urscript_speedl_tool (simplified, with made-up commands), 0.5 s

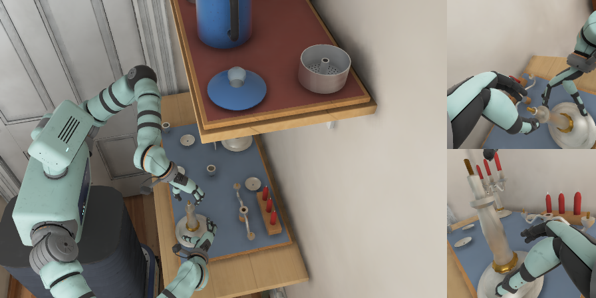R -119 1199 627, -44 52 73, 83 -6 55, 81, tips 11 -9 103, 20 89 104, 4 87 106. L -135 1052 652, 0 100 0, -98 0 18, 42, tips 12 -12 104, 20 -66 106, 6 -66 105. Base. Camera 1273, -2 78 63, 100 3 0

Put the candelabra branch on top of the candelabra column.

right: speedl(in_tool([0.007, 0.047, -0.082, -0.05, -0.50, 0.19]), a=5)
right: rq_move(59)
right: set_thumb([0.001, 0.031, 0.002])
right: set_index([0.000, -0.023, 0.001])
right: set_middle([0.001, -0.026, 0.000])
left: speedl(in_tool([-0.174, 0.045, -0.062, 0.00, 0.00, 0.00]), a=5)
left: rq_move(35)
left: set_thumb([-0.001, 0.029, 0.001])
left: set_index([0.000, -0.030, 0.000])
left: set_middle([0.000, -0.030, 0.001])
set_base([0.000, 0.000, 0.000])
